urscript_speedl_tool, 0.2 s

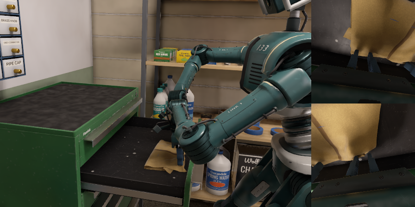R 143 472 1079, 21 98 -4, 18 0 98, 27. L 112 477 925, 10 99 -3, 20 1 98, 28. Base. Camera 1265, 1 26 96, 100 -3 0

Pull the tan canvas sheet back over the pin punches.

speedl(in_tool([0.009, -0.014, 0.067, 0.00, 0.00, 0.00]), a=5) # right
rq_move(192) # right
speedl(in_tool([0.006, -0.007, 0.061, 0.00, 0.00, 0.00]), a=5) # left
rq_move(191) # left
set_base([0.000, 0.000, 0.00])
